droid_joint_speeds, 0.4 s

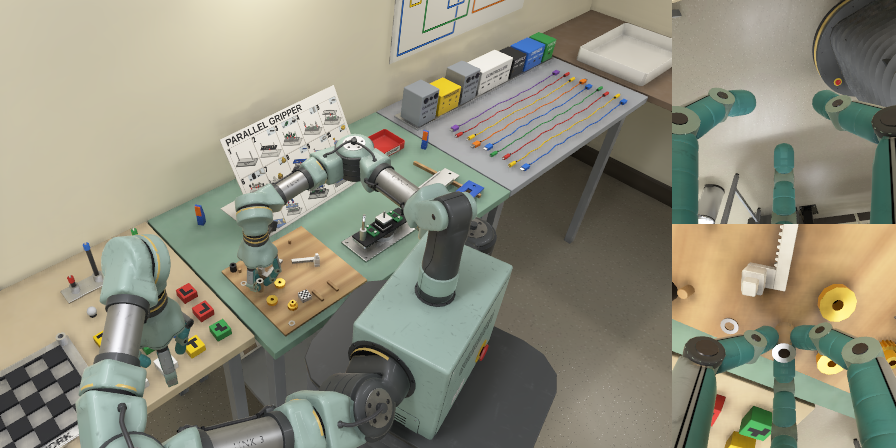R joints 91 24 -97 99 -121 100 60, 494 -79 39, 0 0 -100, -96 28 0, 13, tips 0 -14 146, 13 7 146, -13 8 146. L joints 140 61 -108 116 -105 131 -83, 353 322 298, 0 0 -100, 0 -100 0, 50, tips 0 33 147, 29 -16 147, -29 -17 146. Torso joints 282. Base. Camera -174 647 1130, 39 -63 -67, -84 -55 3

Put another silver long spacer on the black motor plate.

[0.32, 0.20, 0.08, 0.19, 0.20, 0.23, -0.14, 1.00, 0.000, 0.000, 0.000, -0.003, -0.002, 0.000, 0.000, 0.000, 0.000, 0.00, 0.00, 0.00, 0.00, 0.00, 0.00, 0.00, 0.64, 0.000, 0.000, 0.000, 0.000, 0.000, 0.000, 0.000, 0.000, 0.000, 0.000, 0.000, 0.000, 0.000]
